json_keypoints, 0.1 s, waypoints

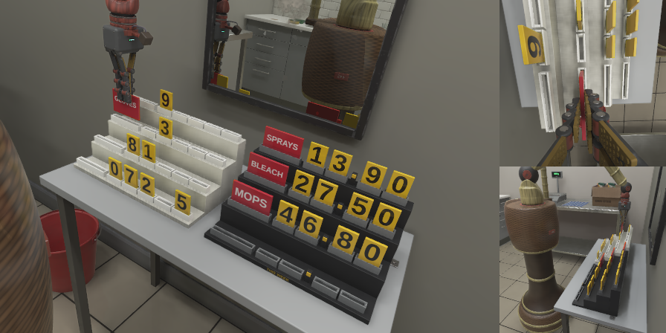R 555 467 941, 1 1 -100, -96 -27 -1, 5. Base. Camera 131 -399 1272, 65 58 -49, 71 -69 13
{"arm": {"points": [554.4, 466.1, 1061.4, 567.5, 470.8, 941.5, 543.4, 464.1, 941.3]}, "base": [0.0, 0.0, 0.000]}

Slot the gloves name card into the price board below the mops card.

{"arm": {"points": [554.9, 457.8, 1082.9, 565.1, 462.5, 963.0, 545.5, 457.0, 962.8]}, "base": [0.1, -0.2, 0.000]}
